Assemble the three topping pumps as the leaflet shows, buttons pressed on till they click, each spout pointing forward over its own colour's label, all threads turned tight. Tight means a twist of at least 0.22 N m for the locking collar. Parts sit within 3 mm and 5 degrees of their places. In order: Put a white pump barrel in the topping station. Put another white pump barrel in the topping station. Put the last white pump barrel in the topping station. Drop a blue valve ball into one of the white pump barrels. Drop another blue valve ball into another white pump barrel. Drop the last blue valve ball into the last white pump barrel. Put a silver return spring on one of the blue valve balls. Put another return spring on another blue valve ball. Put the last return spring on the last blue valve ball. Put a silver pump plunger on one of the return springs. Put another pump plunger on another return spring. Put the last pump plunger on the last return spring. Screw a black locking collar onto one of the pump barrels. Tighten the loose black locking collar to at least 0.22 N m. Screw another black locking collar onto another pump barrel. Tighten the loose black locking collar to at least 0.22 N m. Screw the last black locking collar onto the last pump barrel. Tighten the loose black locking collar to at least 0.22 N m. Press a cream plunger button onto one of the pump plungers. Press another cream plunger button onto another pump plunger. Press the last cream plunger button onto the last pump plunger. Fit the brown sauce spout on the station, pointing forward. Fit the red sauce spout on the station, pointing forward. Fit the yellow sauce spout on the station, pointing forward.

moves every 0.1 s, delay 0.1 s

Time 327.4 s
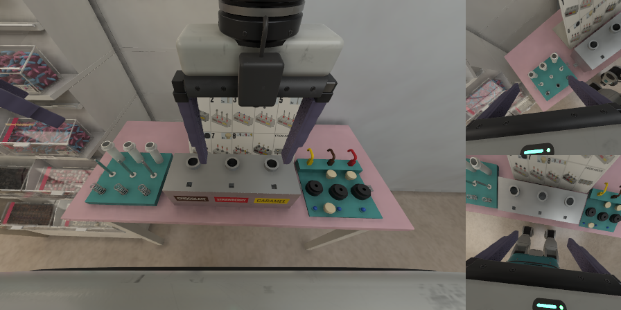C552 R507553290500600500600500500128e581497292 L400550321511592537583512445128e377489224 E500552

L498503508516518504500e495512479
L500502508517519505500e495514479
L502500509518519507500e495515480
L505500509520520508500e495517481
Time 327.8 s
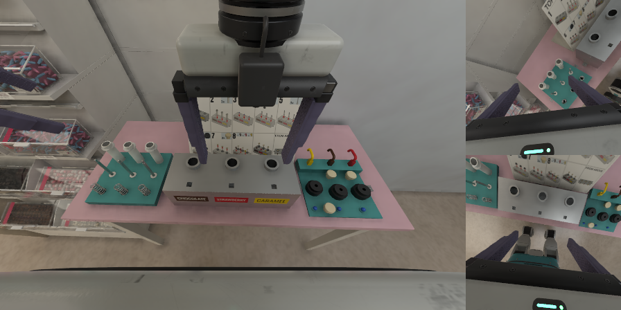C552 R507553290500600500600500500128e581497292 L399551325518582555563533430128e375495215 E500552

L508499510521521510500e494519482
L510498510523521514500e494521486
L512498511524523519500e494521490
L516498513525525526500e493521496
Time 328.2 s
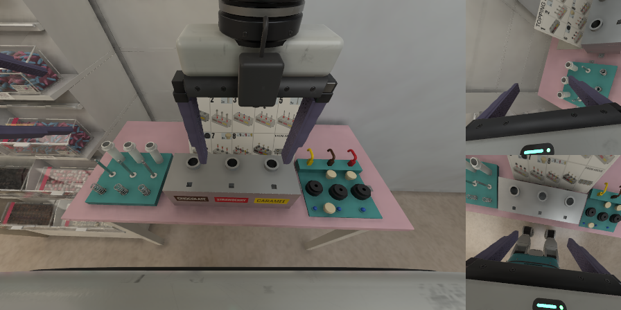C552 R507553290499600500600501500128e581497292 L403550329526564573531566431128e372503207 E500552

L519498515525527535500e491522504
L519497515523527539500e491519509
L518496514521524539500e493514513
L517495514519521539500e494509515
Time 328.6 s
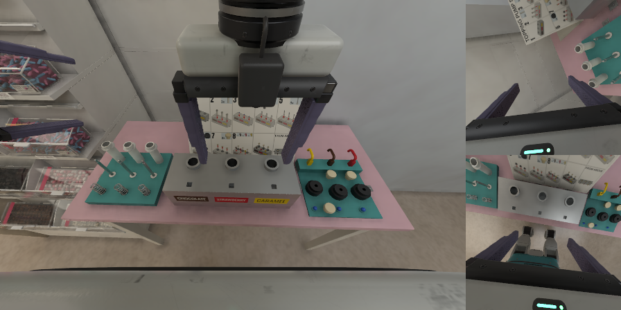C552 R507553290500600500600500500128e581497292 L411549336528550582465585461128e369513208 E500552

L516492514519519538500e494509514
L516490514520518537500e494511513
L518485513521517536500
L521482513522516535500
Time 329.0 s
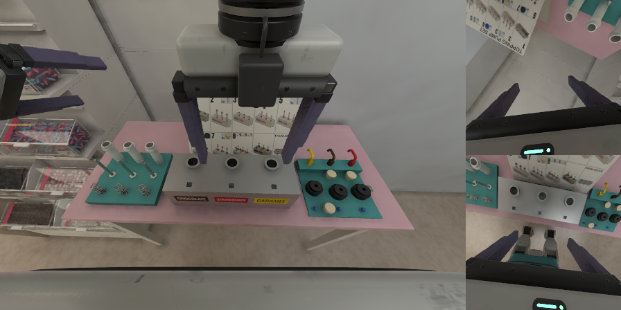C552 R507553290500600500600500500128e581497292 L418545342527539588417555501128e366517215 E500552

L524480512523515532500
L528478510524515528500
L533476508525515523500
L537474505525516518500
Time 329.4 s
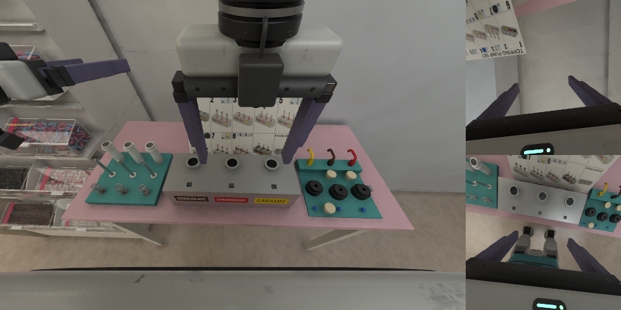C552 R507553290500600500600500500128e581497292 L430536346534521592406505534128e364523222 E500552

L541473500524519513500
L544472494524522509500
L543474487523524507500
L538478481520525507500
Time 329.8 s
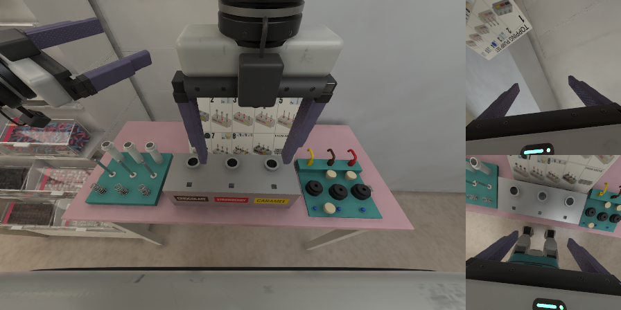C552 R507553290500600500600500500128e581497292 L448525345559497581422472556128e363531230 E500552

L532485477518524510500
L525493475516522513500
L519502475515520516500
L512510476515519519500
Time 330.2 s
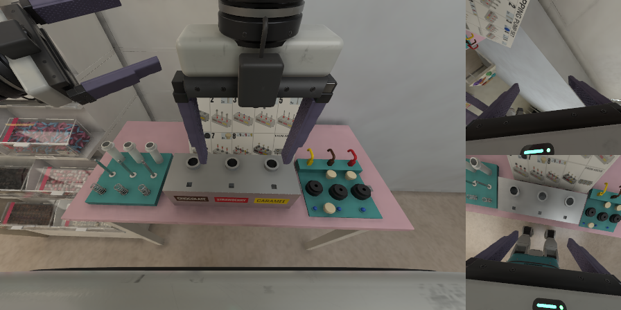C552 R507553290500600500600500500128e581497292 L461520335584491554451444567128e364536236 E500552

L507519478513518521500
L502527481512516523500
L497534484511515525500
L493539487509515526500e503501516
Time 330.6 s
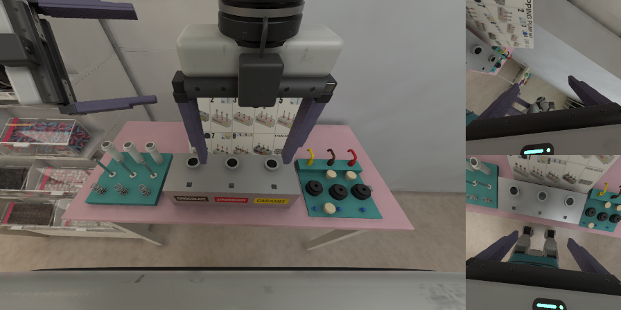C552 R507553290500600500600500500128e581497292 L463529326595513530491421561128e365538241 E500552

L490544491508515527500e504499519
L488548493508515529500e505499521
L486549495508515529500e506498522
L484546497507515528500e507496523
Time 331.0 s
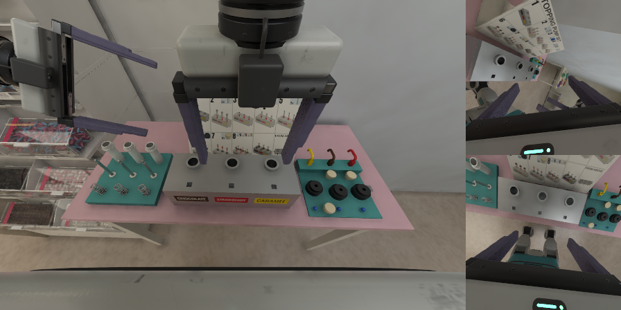C552 R507553290500600500600500500128e581497292 L458549322586549513538420547128e367538248 E500552

L482541499506515527500e509494525
L481535501506514526500e508492522
L480530502505513525500e508491520
Re499500500 L479524503504512524500e509489519
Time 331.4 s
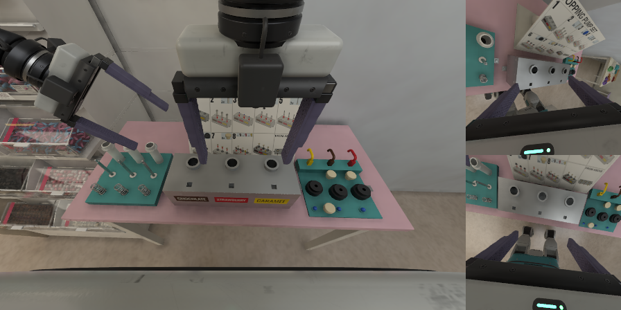C552 R507553290500600500600500500128e581496292 L450566322562578502575440527128e370536258 E500552

L478519505504511522500e509488517
L477514505503510520500e508489514
L477510505503509519500e508489513
L477506506503507518500e507487510
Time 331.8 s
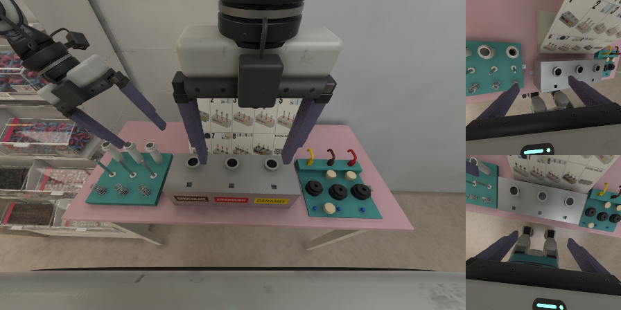C552 R507553290500600500600500500128e581497292 L440574324534594499594466510128e374531266 E500552

L479503506502506516500e508489511
L481501505501505514500e507490509
L483500505501504512500
L486499504501504510500
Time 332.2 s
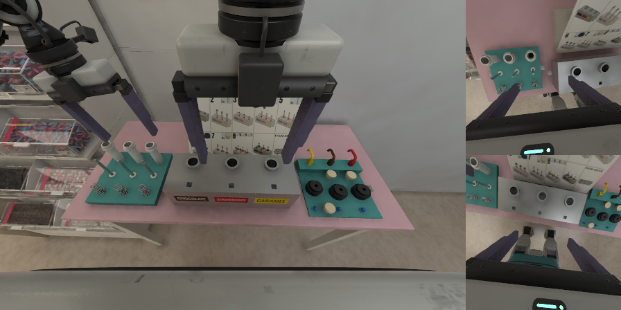C552 R507553290500600500600500500128e581497292 L431575326511599499599489501128e377526270 E500552

L489499503501503508500
L491498502501502506500
L495499501
L498500500500500501500
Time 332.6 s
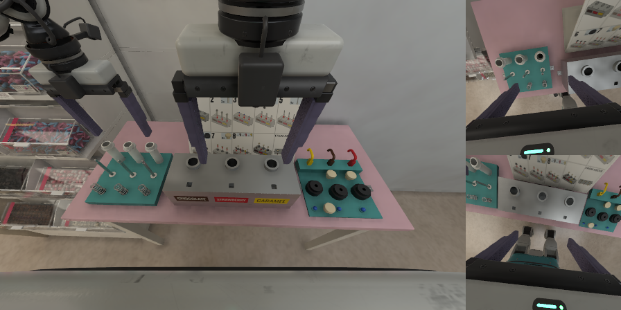C552 R507553290500600500600500500128e581497292 L427574327501600500600499497128e378524272 E500552

L499500500
hold
hold
R511507500500500500460 L501509507500500500460
R524515501500500500460 L501519514500500500460e505501507
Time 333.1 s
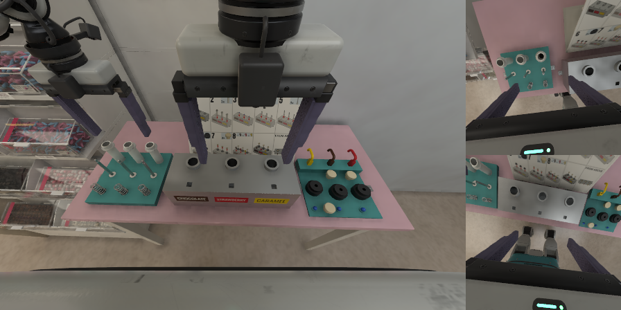C552 R507553290500600500600500500128e581497292 L426575328500600500600500497128e379524272 E500552

R535522502500500500460 L501528521500500500460e507505510
R541525502 L501533525
R544527502500501500460 L501537525500500500460
R544527501500501499460 L501536523501500500460
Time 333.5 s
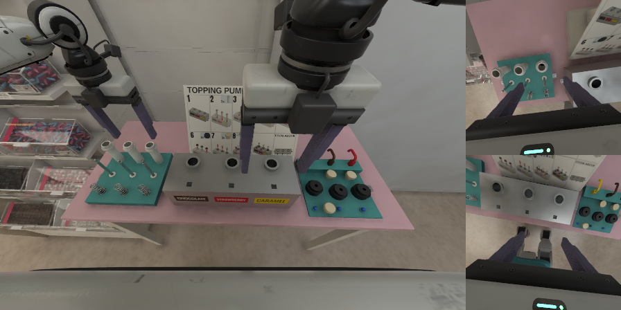C552 R523563291499600500600501500085e595503290 L427588337500600499600500497092e382527276 E500552

R544527501500500499460e541521479 L500529517501500501461
R544527501500500499466e540520474 L500521510
R544527501 L500511504501500500500
R544527502
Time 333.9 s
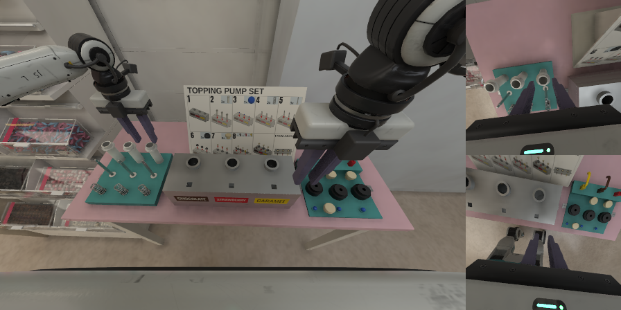C552 R542576292499600500600501499023e614514280 L427599343500600499600500497046e386531281 E500552

R544527502
R544527501
R544527502500501499500
R544527502
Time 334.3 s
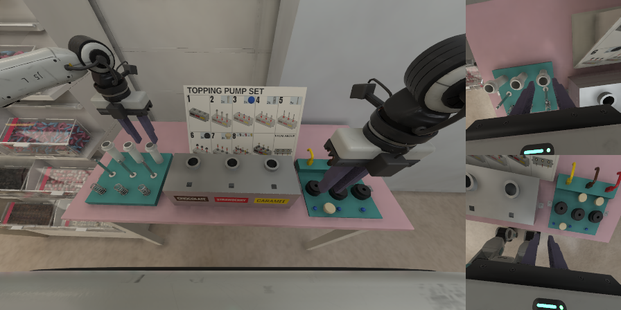C552 R562588292499600500600501499023e629525264 L427599344500600500600500497046e385532281 E500552

R545527502
R545527501
R544527501500501500500
R544527502
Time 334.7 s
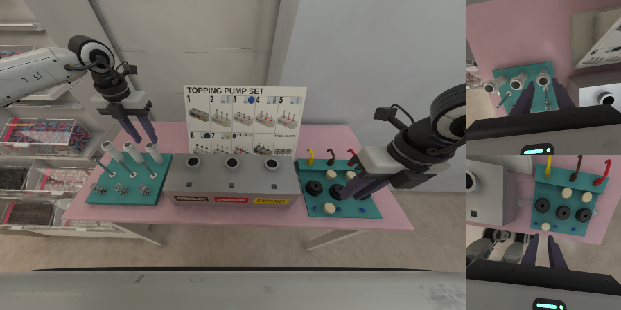C552 R581600293499600500600501498023e637532245 L427599344500600500600500497046e385532281 E500552

R544527502
R543527502
R541529502
R538531501
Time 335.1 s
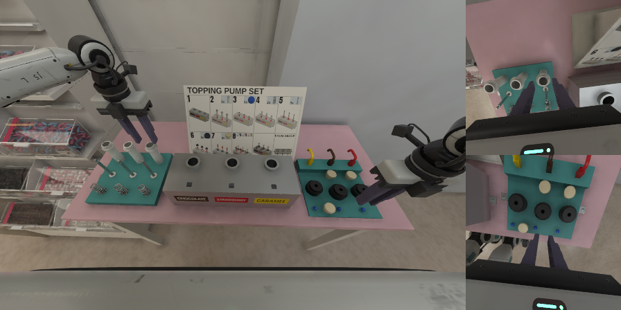C552 R601612294499600499600501497023e639534231 L427599344500600500600500497046e385532281 E500552

R527528501
R514522501
R505512500
hold
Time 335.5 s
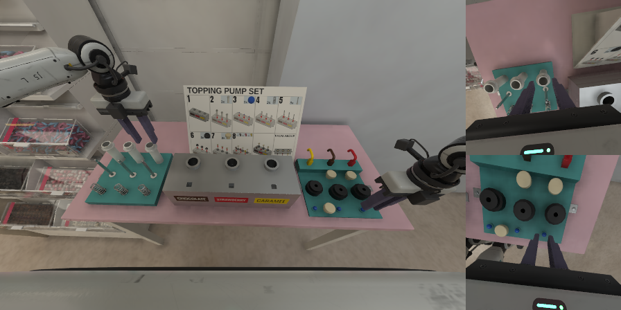C552 R611623294499600499600501497023e639535228 L427599344500600500600500497046e385532281 E500552

R500500500
hold
L500501500
L500507500
L500514500
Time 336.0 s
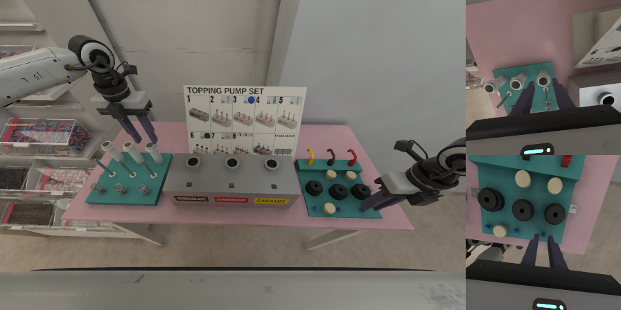C552 R611624294500600500600500497023e639535228 L427600344500600500600500497046e385532281 E500552

L500516500
L500513500
L500508500
hold
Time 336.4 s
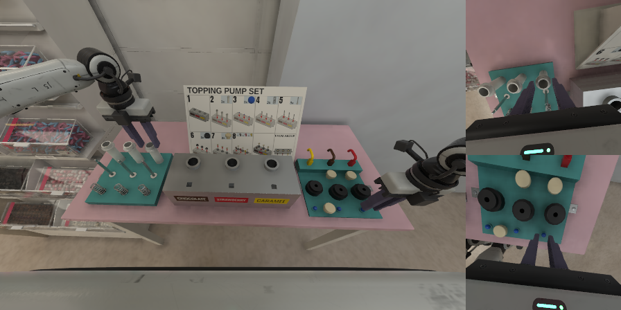C552 R611624294500600500600500497023e639535228 L427606343500600500600500497046e385534281 E500552

hold
hold
L500499500500500500477
hold
hold
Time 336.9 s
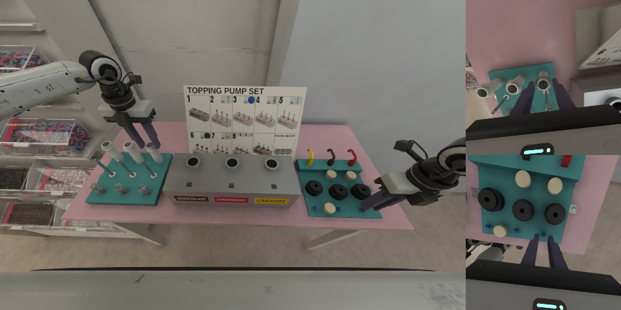C552 R611624294500600500600500497023e639535228 L427606343500600500600500497042e385535281 E500552

hold
hold
hold
hold
L500500500500500500490
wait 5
L500487500
L501472500
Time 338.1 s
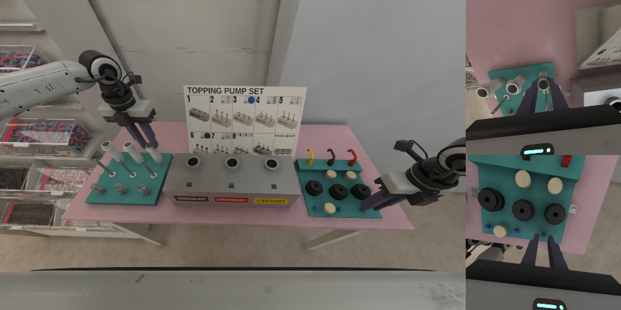C552 R611624294500600500600500497023e639535228 L427606343500600500600500497030e385534281 E500552

L506459498
L512452497
L520450496
L527454494
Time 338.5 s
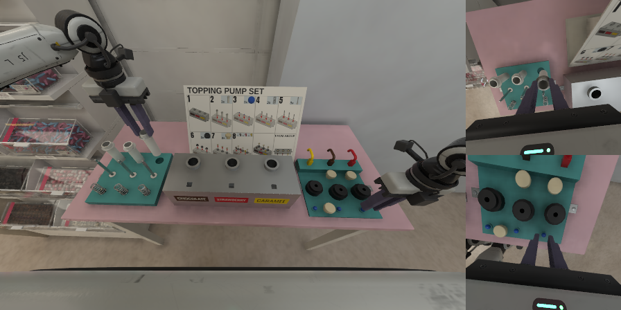C552 R611624294500600500600500497023e639535228 L430587343500600501600500497030e386529282 E500552

L535462492e517479512
L543470491
L549480490
L552489489
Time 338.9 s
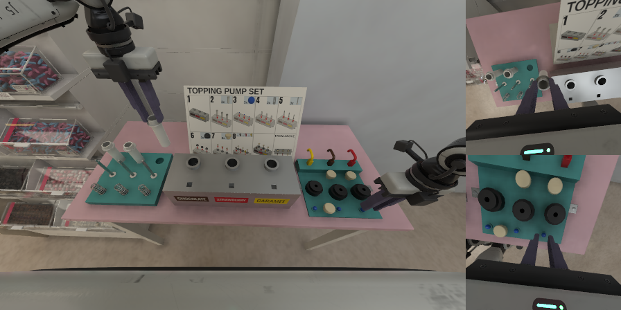C552 R611624294500600500600500497023e639535228 L447572339499600500600501497030e393520287 E500552

L553494488
L554495488
L554496488
L554496489e536491513
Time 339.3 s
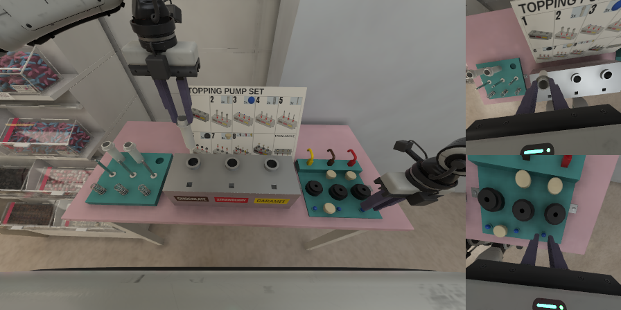C552 R611624294500600500600500497023e639535228 L471569334499600500600501497030e407517295 E500552

L554497489
L554497488
L553497488
L553496489
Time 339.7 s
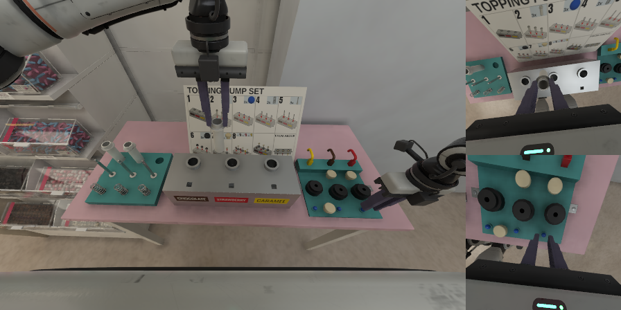C552 R611623294500600500600500497023e639535228 L494567329499600500600501497030e424514300 E500552

L554496489
L554497489
L553500489
L550503489
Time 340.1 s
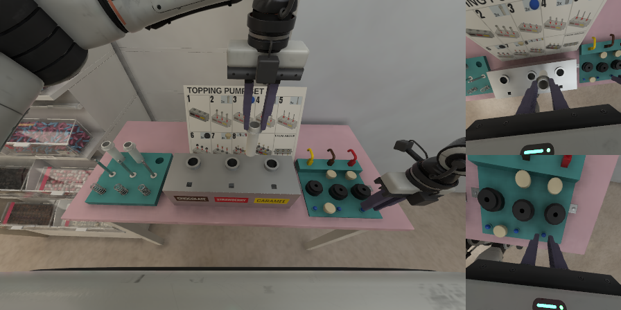C552 R611623294500600500600500497023e639535228 L518566324499600499600501497030e445512301 E500552

L537509492
L522514496
L509512498
L503505500
